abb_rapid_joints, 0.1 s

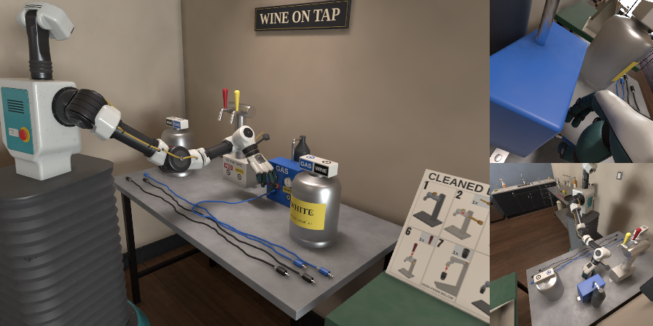R joints 47 26 52 -19 -95 98, 522 -577 818, 12 -5 -99, -42 -91 0, 31, tips 15 24 124, 24 69 125, 6 70 125, -10 40 66, -21 39 60. Torso joints 282. Base. Camera -693 -1125 1363, 84 45 -32, 47 -88 1
MoveAbsJ [46.7,25.9,52.5,-18.7,-94.8,97.6], vmax, fine, tool0;
g_MoveTo 30.7;
Set_thumb [15.1,23.9,124.2];
Set_index [23.8,69.5,125.3];
Set_middle [6.3,69.7,125.0];
Set_ring [-9.7,40.2,65.6];
Set_little [-21.4,38.9,59.5];
Set_torso [282.1];
Set_base [0.0,0.0,0.0];

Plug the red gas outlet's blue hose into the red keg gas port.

MoveAbsJ [38.2,28.1,67.4,-14.8,-102.7,97.5], vmax, fine, tool0;
g_MoveTo 30.8;
Set_thumb [15.3,24.0,124.2];
Set_index [23.8,69.5,125.2];
Set_middle [6.6,70.2,125.0];
Set_ring [-9.8,39.8,65.8];
Set_little [-20.8,38.8,59.2];
Set_base [0.2,0.0,0.0];
